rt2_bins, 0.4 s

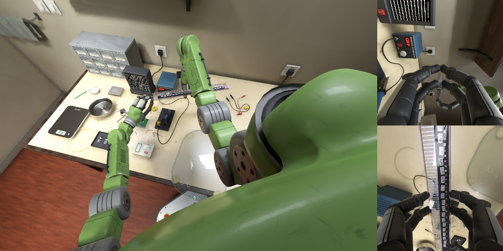R 574 -326 220, 1 2 -100, -93 37 0, 37, tips 17 -27 145, 18 26 145, -18 27 146, -18 -27 146. L 645 -127 215, 56 -83 2, 1 3 100, 0, tips 18 6 146, 18 -7 146, -18 -10 147, -18 11 147. Head -32 60. Camera 91 -36 839, 42 -26 -87, -52 -85 0

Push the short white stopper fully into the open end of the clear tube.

0 128 128 128 128 128 128 210 128 128 128 128 128 128 128 128 128 128 128 128 128 127 128 128 128 128 222 128 139 130 128 117 130 128 117 130 128 139 130 128 128
